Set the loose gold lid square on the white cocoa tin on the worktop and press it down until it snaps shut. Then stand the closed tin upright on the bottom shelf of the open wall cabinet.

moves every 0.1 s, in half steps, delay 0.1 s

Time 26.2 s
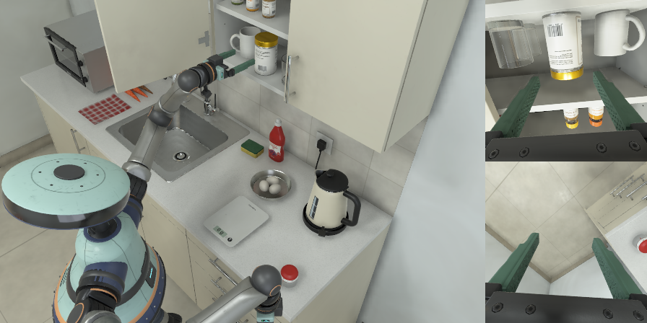C543 R512772379499600499501501600080e453724342 L500683575572504570430500572080e424737564

hold
hold
hold
hold
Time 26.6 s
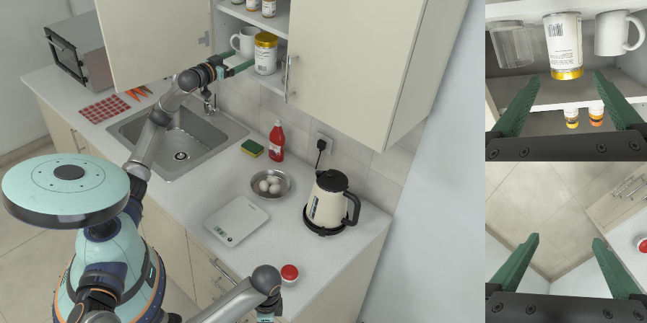C543 R512772379499600499501501600080e453724342 L500683575572504570430500572080e424737564

hold
hold
hold
hold
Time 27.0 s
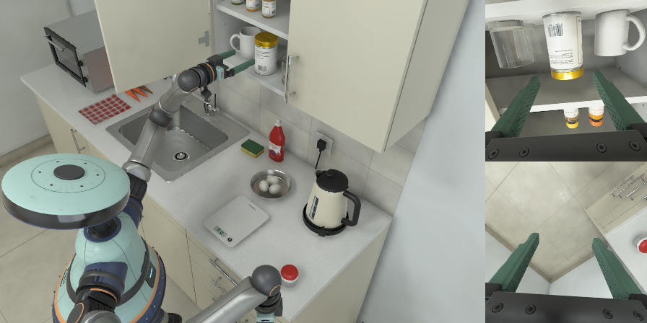C543 R512772379499600499501501600080e453724342 L500683575572504570430500572080e424737564

done
